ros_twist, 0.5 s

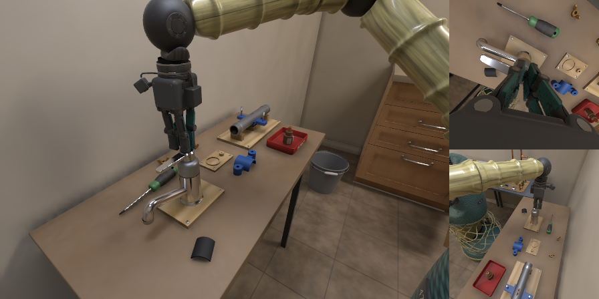R 677 1 959, 1 0 -100, 19 -98 0, 9. Camera 351 297 1199, 49 -70 -52, -82 -58 0

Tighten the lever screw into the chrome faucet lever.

twist: {linear: {x: -0.008, y: -0.020, z: 0.000}, angular: {x: 0.02, y: -0.01, z: -2.14}}
gripper: {position: 0.000}
